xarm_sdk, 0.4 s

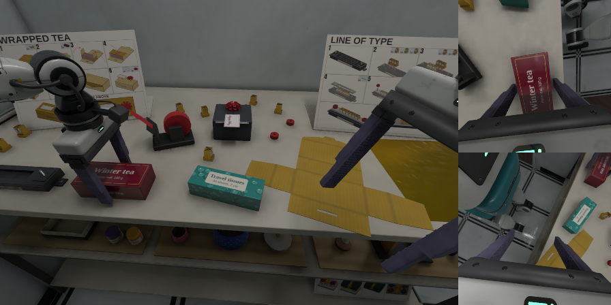R 300 -164 169, -8 34 -94, 97 24 0, 108. L 481 278 24, 0 0 -100, -100 5 0, 99. Base. Camera 154 1 398, 76 1 -65, 1 -100 0
right.set_servo_cartesian([299.5, -164.4, 169.3, -180.0, -20.2, 103.7])
right.set_gripper_position(717)
left.set_servo_cartesian([481.0, 278.0, 23.9, 179.9, -0.2, -92.9])
left.set_gripper_position(657)
base.move(0.0, 0.0, 0.0)

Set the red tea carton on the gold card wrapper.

left.set_servo_cartesian([481.1, 278.0, 24.1, 179.9, -0.2, -92.9])
left.set_gripper_position(470)
